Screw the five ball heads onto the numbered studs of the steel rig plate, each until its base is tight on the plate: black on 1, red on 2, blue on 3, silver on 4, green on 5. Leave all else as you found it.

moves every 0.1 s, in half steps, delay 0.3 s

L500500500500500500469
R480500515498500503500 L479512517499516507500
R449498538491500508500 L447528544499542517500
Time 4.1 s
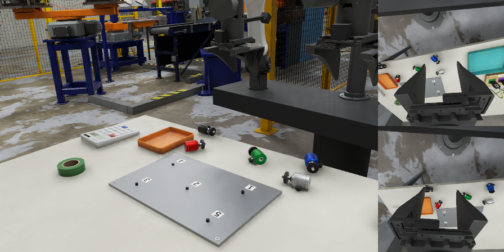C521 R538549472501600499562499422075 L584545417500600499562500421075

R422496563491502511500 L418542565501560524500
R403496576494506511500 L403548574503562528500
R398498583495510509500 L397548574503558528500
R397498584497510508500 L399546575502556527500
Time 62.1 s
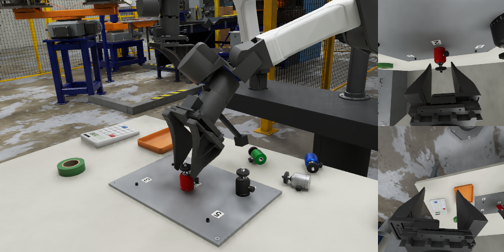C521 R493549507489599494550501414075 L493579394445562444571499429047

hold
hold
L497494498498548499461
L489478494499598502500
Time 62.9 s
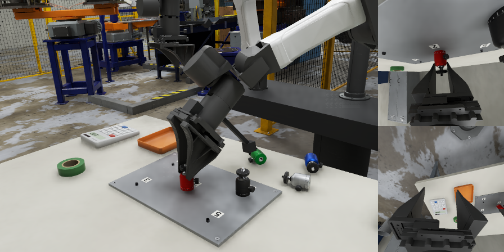C521 R493549507489599494550501414075 L493580394431563466541496409027

L499484502503530502500
L497474498503438505500
L507484501505386504500
L507488508505374504500
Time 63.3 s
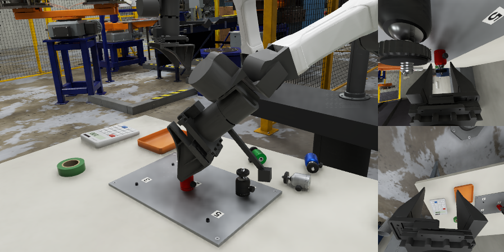C521 R493549507489599494550501414075 L492580396426563524465495406047

L508500509503372505500
L506506502500388503461
L494494498499470504500
L490484500499560504500
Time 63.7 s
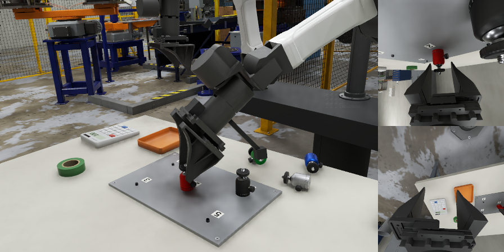C521 R493549507489599494550501414075 L494580395429564469538497407047

L490488503499618502500
L492494507496632499500
L495504506497630498500
L499510504498614499523
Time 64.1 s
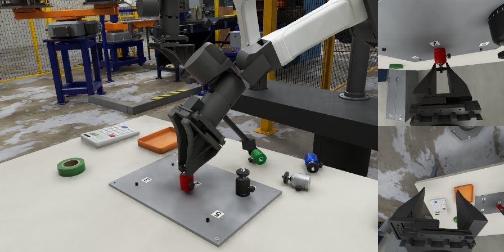C521 R493549507489599494550501413075 L493579394430563465543498410024

L498496503499530502500
L498484496502438504500
L504484501503386502500
L504482508503376505500
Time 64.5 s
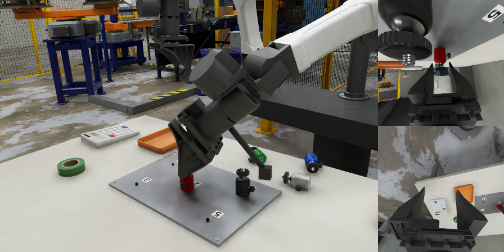C521 R493549507489599494550501414075 L492579396426563524466496406046

L505492507501374506500
L506500502499388504461
L492492497499472507500
L488484498499562504500
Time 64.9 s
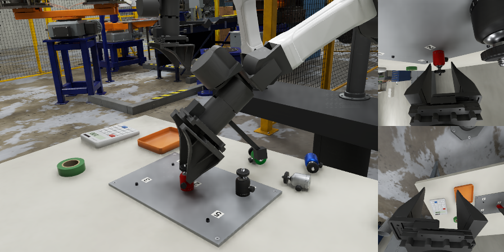C521 R493549507489599494550501414075 L494580395430564469538497408047

L490490503502616501500
L492496507500630500500
L497506508501630498500
L499510507501614498523
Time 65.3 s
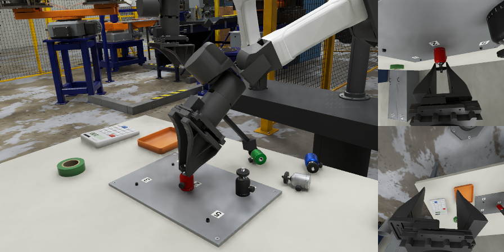C521 R493549507489599494550501413075 L493579394430562465542496410024

L498498503502532501500
L497486498502438504500
L506486499506386502500
L505484509506374505500
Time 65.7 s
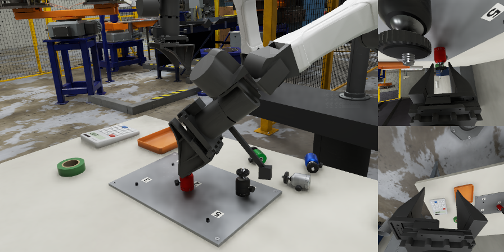C521 R493549507489599494550501414075 L493579396426563521469495405035

L504494508502372507500
L505500504499388504461
L492492497498472506500
L488484498499562504500
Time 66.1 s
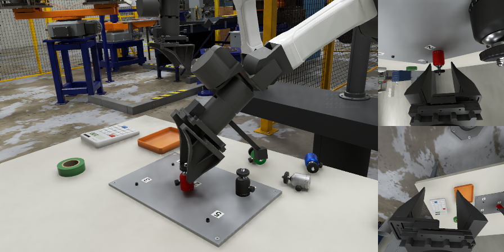C521 R493549507489599494550501414075 L494580395430564469538497408047

L489488501499616502500
L491494505497630500500
L493504505498630499500
L496510505500614500523
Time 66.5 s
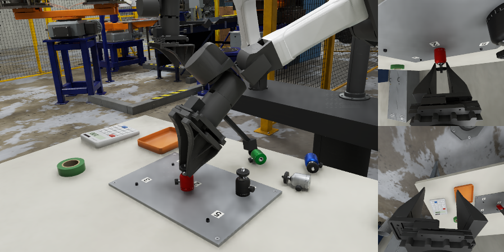C521 R493549507489599494550501413075 L494579395430563465542497409024

L495496503500530503500
L494482498502440507500
L496480492502384507500
L499482492503368510500
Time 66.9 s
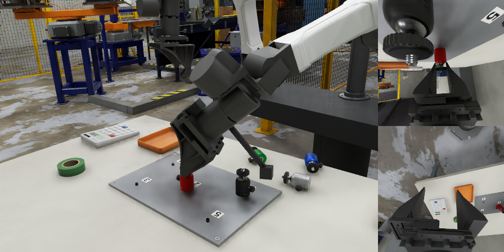C521 R493549507489599494550501414075 L493580396427564524466496406024

L503498492501368506500
L507514498500380503500
L502516501499422502500
L502516504
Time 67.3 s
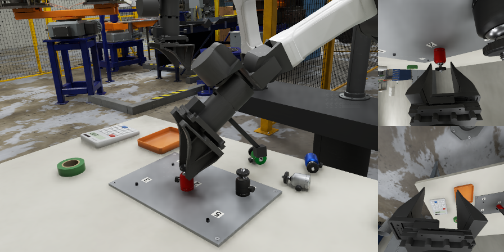C521 R493549507489599494550501414075 L494579395429563469538497408047

L504514508500494497500
L502514504
hold
L500512503500508497461
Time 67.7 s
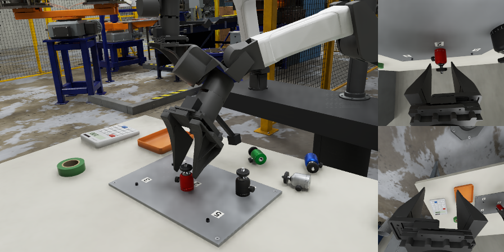C521 R493549507489599494550501414075 L494579395449562441575498434047

L494496498498548499500
L490480497499594502500
L488482503499624502500
L493488505499630502500
L496498505500630500500
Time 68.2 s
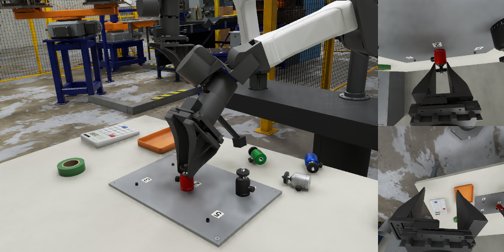C521 R493549507489599494550501414075 L494580394439563451561497421027

L501504506503612500521
L498490503504528501500
L498478496503438505500
L504482498505384504500
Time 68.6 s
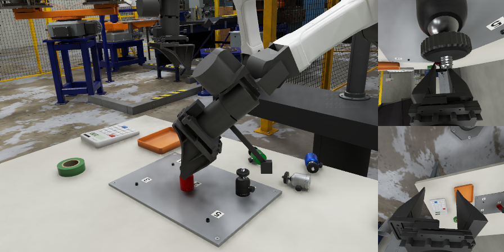C521 R493549507489599494550501414075 L493580396424564514477495403029

L505486507503372505500
L504498508502374504500
L506506502500390503460
L495496496499470504500
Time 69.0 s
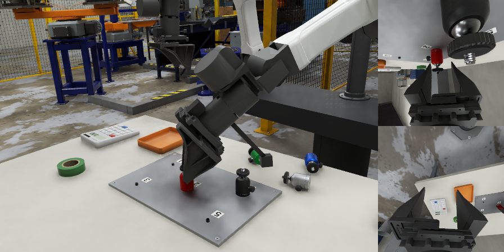C521 R493549507489599494550501414075 L493580395424563484518497402048

L493486499498562503500
L492490504500618500500
L493496505498630499500
L497506508500632497500
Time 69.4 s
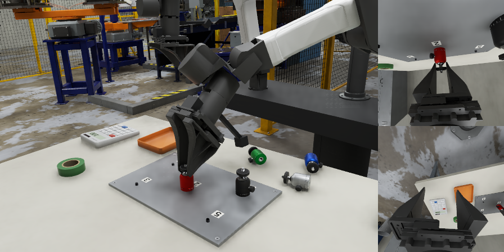C521 R493549507489599494550501414075 L494579394438562452560497420024

L499510507500612497523
L499498504502532501500
L501486496502438504500
L507488501505386504500
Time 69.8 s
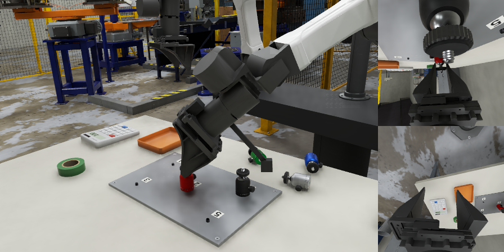C521 R493549507489599494550501414075 L493580395423564506488495401024

L504486508505372507500
L502494507503372505500
L504502501500390503461
L495494496499472504500
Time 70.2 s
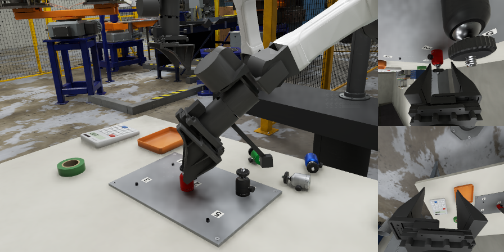C521 R493549507489599494550501414075 L493580395424564484517496402047

L492488501498562503500
L492490504500616500500
L493496505498628499500
L497506508500632497500
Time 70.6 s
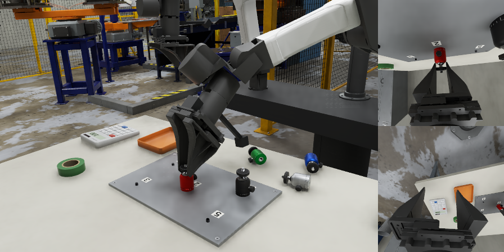C521 R493549507489599494550501414075 L494579394438562452559497420024

L499512507501614498523
L499498504502532501500
L497484498502438504500
L504486501505386504500
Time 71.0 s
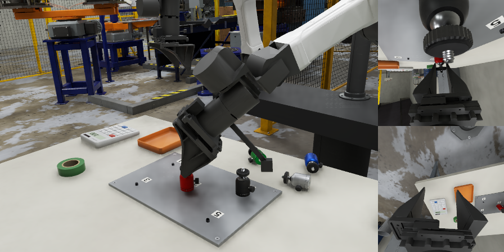C521 R493549507489599494550501414075 L493580396424564514478495403025

L504482508505372507500
L505492507502372507500
L503500500499390504461
L491492495498472506500
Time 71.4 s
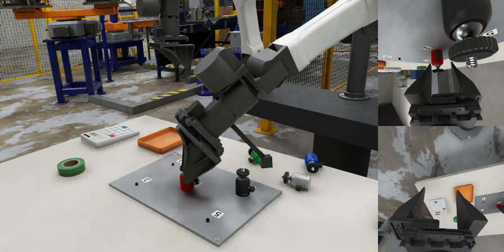C521 R493549507489599494550501414075 L493581395425564485517497402047

L490486500498562503500
L492490504503616500500
L495496506501630498500
L498506509500630497500
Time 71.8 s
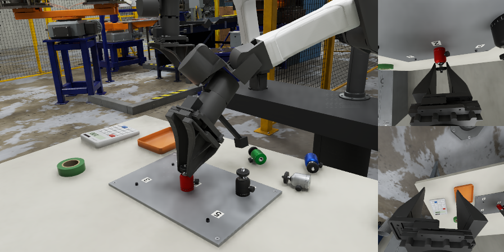C521 R493549507489599494550501414075 L494579394438561451560496420024

L501510506502612497523
L500498503503530500500
L498486499502438504500
L507488501505386504500
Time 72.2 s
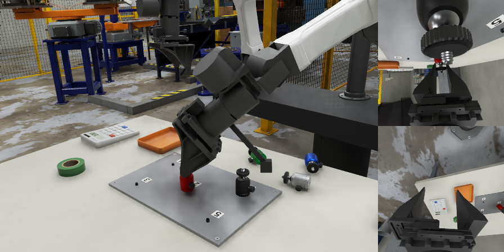C521 R493549507489599494550501414075 L492580396424563514477495403024

L505484509505374507500
L504494508503372505500
L506502502500380503500
L500506500498422503500
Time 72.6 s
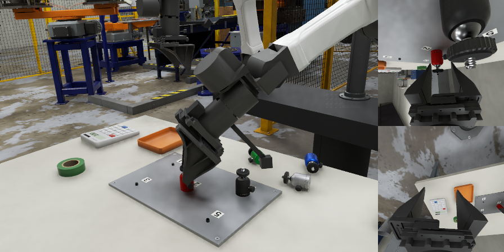C521 R493549507489599494550501414075 L493581395424563485517496401047

L502514504497466500500
hold
hold
L495498496501548498461
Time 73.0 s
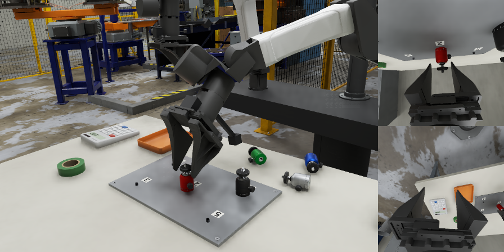C521 R493549507489599494550501414075 L494579395448562441574499433047

L489482494500598500500
L493482502502628501500
L495488506500632500500
L499500507500630497500
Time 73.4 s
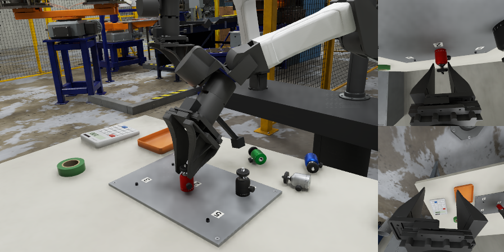C521 R493549507489599494550501414075 L493580394440562450561496421027

L502506507500612497521
L502492504502530501500
L501478496502438504500
L502476491502382504500
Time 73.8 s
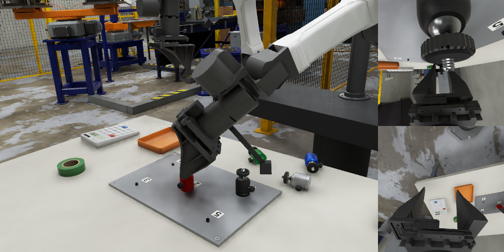C521 R493549507489599494550501414075 L492581396424564515477496403026

L506480492503370505500
L511496496502372504500
L511508499499390502464
L496496499498472503500
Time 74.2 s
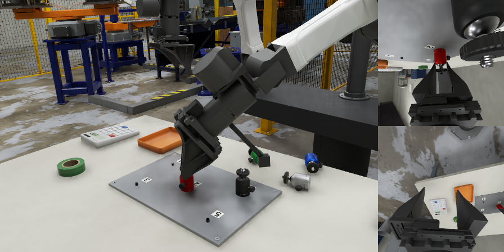C521 R493549507489599494550501414075 L492580396424563485517497402032

L489484501498562503500
L492488504500616500500
L494494508501628498500
L497504508501628498500
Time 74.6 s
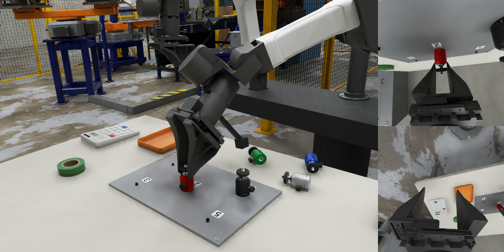C521 R493549507489599494550501414075 L494580394438562452559496419026

L499508507502612497521
L499496504504530501500
L498484499503438505500
L508488499505386504500
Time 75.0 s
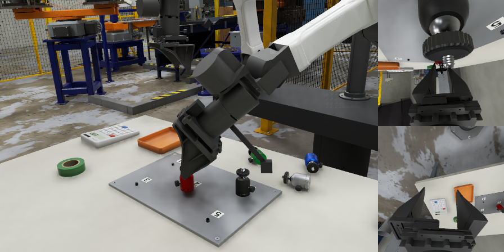C521 R493549507489599494550501414075 L493580396424564514478495403026

L505486507503374505500
L505494507502374504500
L505502504500388503461
L494494498501470506500
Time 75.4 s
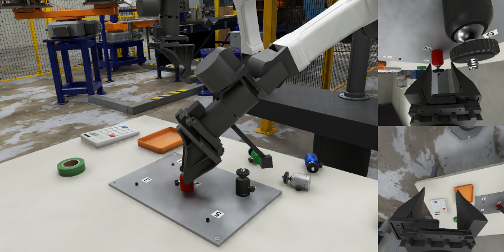C521 R493549507489599494550501414075 L493581395424564484517496402047

L490486500499562504500
L492490504500618500500
L492496507498632499500
L497506508498632499500
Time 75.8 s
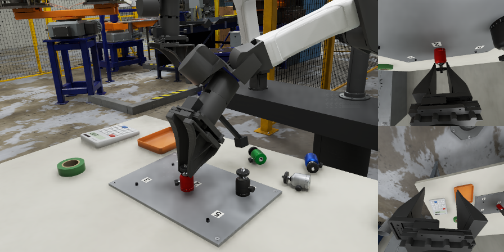C521 R493549507489599494550501414075 L494579394438562452560498420024

L499512507500614497523
L498498506500532500500
L498486496502440504500
L506488502505386504500
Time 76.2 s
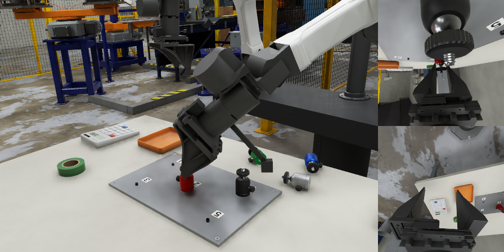C521 R493549507489599494550501414075 L493580396424564514478496402025

L504484508503374505500
L503492505501372506500
L506500499499388504460
L494494495498472506500
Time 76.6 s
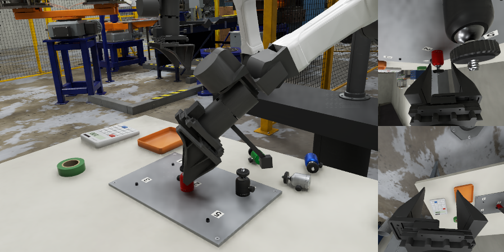C521 R493549507489599494550501414075 L493581395425564485517497402047

L490488500498562503500
L490490503500616500500
L492496507498630499500
L497506508498632499500
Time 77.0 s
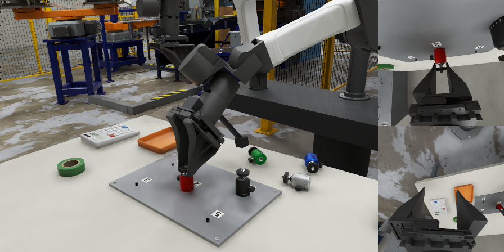C521 R493549507489599494550501414075 L494579394438562452560497420024

L499512507501614498523
L498500503502532501500
L498486496502440504500
L506488502503386502500
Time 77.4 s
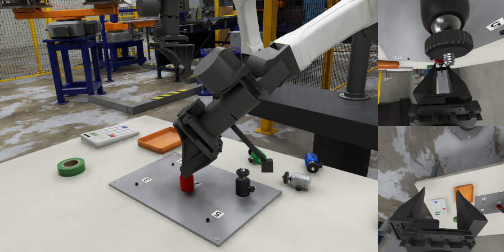C521 R493549507489599494550501414075 L493580396424564514478496402026

L504484508503374505500
L504494508501372506500
L506504502500380503500
L498510499498422503500
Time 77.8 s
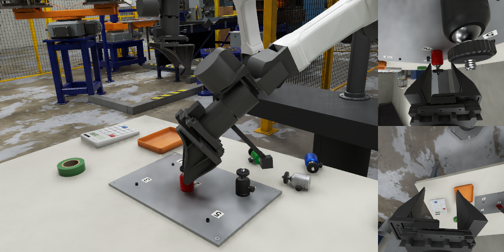C521 R493549507489599494550501414075 L493581395425564485517497401047

L500514503497466500500
L508518503
L505520504501498496500
hold
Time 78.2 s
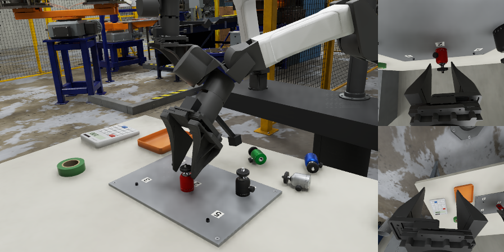C521 R493549507489599494550501414075 L494580395447562442573499432047

hold
L494492498500548500461
L487474494499598502500
L498474496497626500500
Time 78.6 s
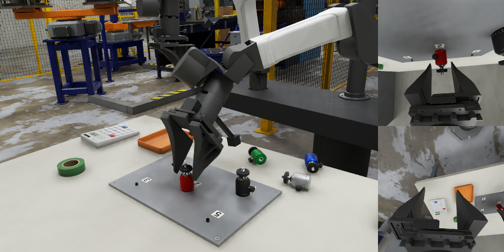C521 R493549507489599494550501414075 L494581395449562440575498434047

L493478505500630503500
L498488506502630501500
L501494506503610500520
L498482503503528502500
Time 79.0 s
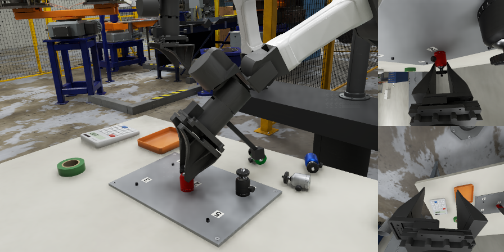C521 R493549507489599494550501414075 L493581395425564481521495402027

L497468498505438507500
L504476498506386505500
L505484507505372507500
L507500508502372504500
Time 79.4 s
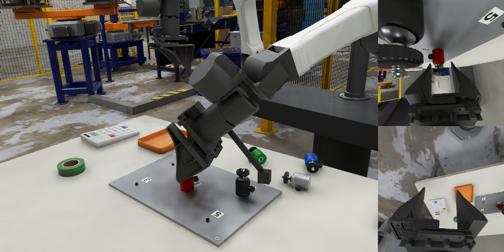C521 R493549507489599494550501414075 L492581396425563521468494405047

L509510505502388501461
L497498498500472503500
L490486500499564504500
L490490503499618502500
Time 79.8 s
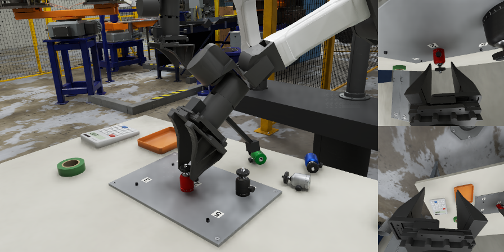C521 R493549507489599494550501414075 L494580395433563461548497412047

L491494505497630500500
L495504506498630499500
L498510506498614499523
L496496505500532503500
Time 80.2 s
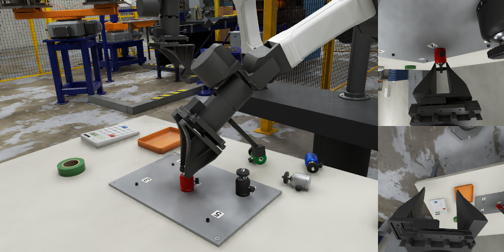C521 R493549507489599494550501414075 L493580395425563481522497402024

L498484496502438504500
L506484499505386504500
L504482508503374505500
L504494508502374504500
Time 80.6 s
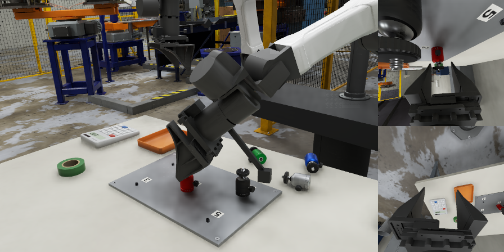C521 R493549507489599494550500414075 L492580395424562517475495403047

L504502501499388504460
L494494495499470507500
L490488500499562504500
L490492503500616500500
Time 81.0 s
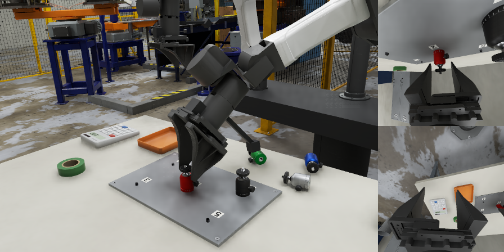C521 R493549507489599494550501414075 L494580395437564455557497418047

L492496507498628499500
L497506508500628497500
L499512507502612497523
L498500503503530500500
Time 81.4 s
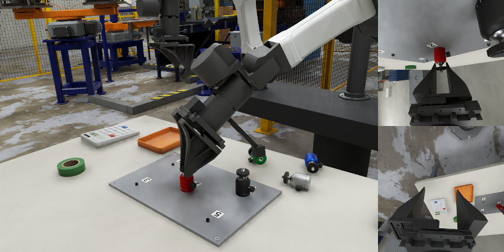C521 R493549507489599494550501414075 L493579395425563481521496402024

L497486498503440505500
L506488499505386504500
L505484507505374507500
L503494505502372504500
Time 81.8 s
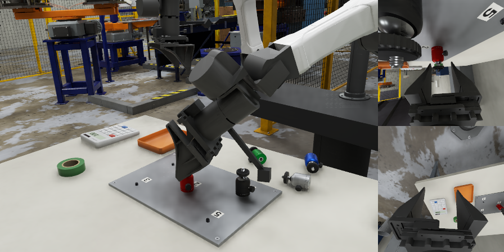C521 R493549507489599494550500414075 L492579395424563516475495403047

L506502502500388503461
L492492497498470506500
L490486500499562504500
L492490504499618502500
